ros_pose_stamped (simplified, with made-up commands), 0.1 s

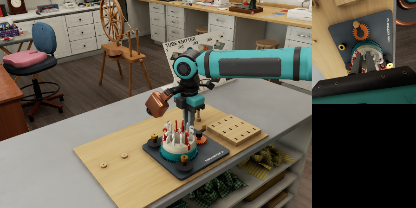R 553 213 124, 0 0 -100, -100 6 0, 13. Camera -82 839 674, 71 -54 -46, -62 -78 -5
pose: {position: {x: 0.5535, y: 0.2125, z: 0.1243}, orientation: {x: 0.687, y: -0.726, z: -0.001, w: 0.000}}
gripper: {position: 0.0130}

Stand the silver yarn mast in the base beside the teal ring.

pose: {position: {x: 0.5535, y: 0.2132, z: 0.1401}, orientation: {x: 0.687, y: -0.726, z: -0.001, w: 0.000}}
gripper: {position: 0.0190}
